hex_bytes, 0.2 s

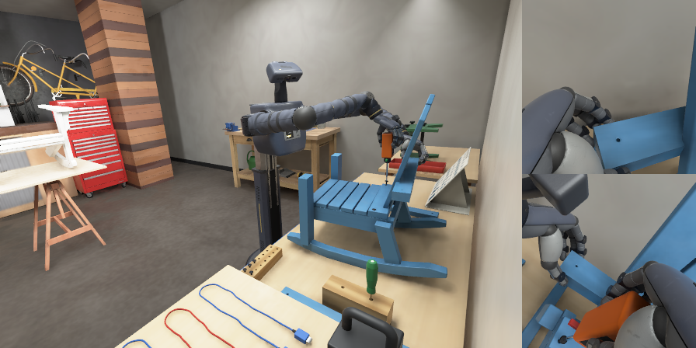R 542 254 1102, 0 100 0, 83 0 -56, 36, tips 17 20 124, 21 71 125, 4 70 125, -13 70 121, -28 67 109. L 652 334 1104, -36 76 -54, -83 0 55, 43, tips 15 -17 124, 22 -76 125, 4 -76 126, -13 -68 121, -28 -71 109. Base. Camera 664, -2 30 95, 100 7 0

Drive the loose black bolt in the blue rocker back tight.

7FE80180D800800800C86800800800800800800800800800800800800800800800800800800800800800B2A800800800800800800800800800800800800800800800800800800
